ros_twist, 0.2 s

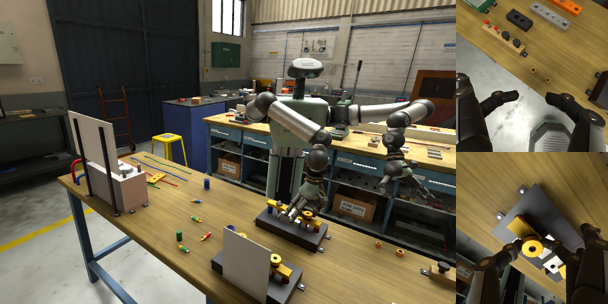R 617 3 105, 0 0 -100, 34 -94 0, 27, tips 0 -23 144, 23 84 142, 0 22 146, -23 85 142. L 588 335 188, 57 2 -82, 4 -100 0, 39, tips 0 30 129, 23 -101 131, 0 -28 131, -23 -103 129. Base. Camera 1435 -231 655, -93 -11 -35, -12 99 2

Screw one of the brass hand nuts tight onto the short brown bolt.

right_twist: {linear: {x: 0.007, y: -0.001, z: 0.021}, angular: {x: -0.02, y: 0.01, z: 0.29}}
right_gripper: {position: 0.011}
right_thumb: {thumb_x: 0.000, thumb_y: 0.000, thumb_z: 0.000}
right_index: {index_x: 0.000, index_y: -0.014, index_z: 0.006}
right_middle: {middle_x: 0.000, middle_y: 0.006, middle_z: 0.005}
right_ring: {ring_x: 0.000, ring_y: 0.008, ring_z: -0.002}
left_twist: {linear: {x: 0.000, y: 0.000, z: 0.000}, angular: {x: 0.00, y: 0.00, z: 0.00}}
left_gripper: {position: 0.040}
left_thumb: {thumb_x: 0.000, thumb_y: 0.000, thumb_z: 0.000}
left_index: {index_x: 0.000, index_y: 0.000, index_z: 0.000}
left_middle: {middle_x: 0.000, middle_y: 0.000, middle_z: 0.000}
left_ring: {ring_x: 0.000, ring_y: 0.000, ring_z: 0.000}
cmd_vel: {linear: {x: 0.000, y: 0.000}, angular: {z: 0.00}}
